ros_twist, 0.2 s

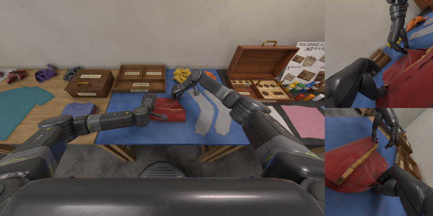R 565 -99 33, 8 0 -100, 1 100 0, 0, tips 17 44 125, 21 57 125, 3 50 127, -12 47 122, -27 48 110. L 484 57 74, 42 0 -91, -89 19 -41, 50, tips 15 -14 124, 21 -79 125, 4 -79 125, -12 -80 122, -28 -82 109. Base. Head 0 54. Camera 68 0 623, 58 0 -82, 0 -100 0

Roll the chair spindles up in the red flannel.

right_twist: {linear: {x: 0.000, y: 0.000, z: 0.000}, angular: {x: 0.00, y: 0.00, z: 0.00}}
right_gripper: {position: 0.000}
right_thumb: {thumb_x: 0.000, thumb_y: 0.000, thumb_z: 0.000}
right_index: {index_x: 0.000, index_y: 0.000, index_z: 0.000}
right_middle: {middle_x: 0.000, middle_y: 0.000, middle_z: 0.000}
right_ring: {ring_x: 0.000, ring_y: 0.000, ring_z: 0.000}
right_little: {little_x: 0.000, little_y: 0.000, little_z: 0.000}
left_twist: {linear: {x: -0.010, y: 0.000, z: -0.005}, angular: {x: 0.00, y: 0.00, z: 0.00}}
left_gripper: {position: 0.041}
left_thumb: {thumb_x: 0.000, thumb_y: -0.026, thumb_z: 0.000}
left_index: {index_x: 0.000, index_y: 0.024, index_z: 0.001}
left_middle: {middle_x: 0.000, middle_y: 0.020, middle_z: 0.000}
left_ring: {ring_x: 0.000, ring_y: 0.022, ring_z: 0.000}
left_little: {little_x: -0.001, little_y: 0.030, little_z: 0.001}
cmd_vel: {linear: {x: 0.000, y: 0.000}, angular: {z: 0.00}}
head: {pan: 0.00, tilt: 0.00}
